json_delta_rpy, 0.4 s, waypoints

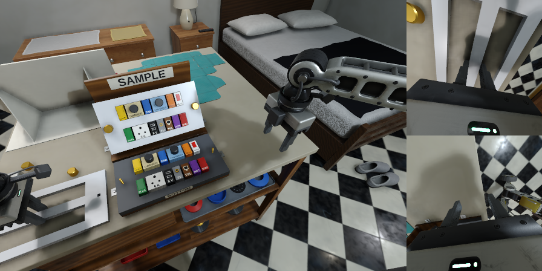R 420 -260 117, 1 0 -100, -96 -26 -1, 62. L 334 387 19, 0 0 -100, -97 -26 0, 25. Base. Head -8 48. Camera 118 -11 504, 66 -9 -75, -14 -99 0

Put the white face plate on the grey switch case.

{"left": {"position": {"x": 1.6, "y": -6.1, "z": 38.6}, "grip": 0.14}}
